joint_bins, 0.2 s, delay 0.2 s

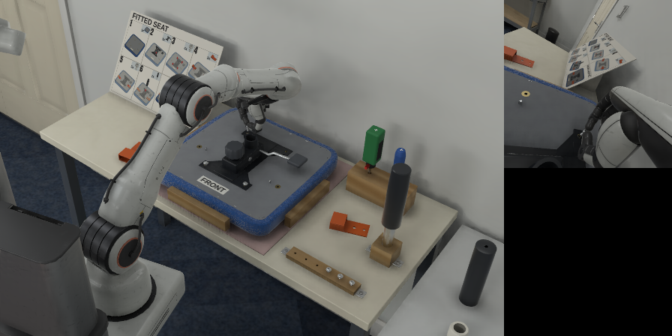R joints 14 44 72 30 66 -110, 779 -24 89, 5 7 -100, 60 80 8, 0, tips 25 54 154, 26 77 157, 9 63 91, -15 59 82, -31 58 74. Torso joints 420. Base. Camera -749 -687 1298, 71 30 -64, 40 -92 0

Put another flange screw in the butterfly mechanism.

128 130 127 128 128 127 0 128 128 128 128 128 128 128 128 128 128 128 128 128 128 128 128 128 128 128
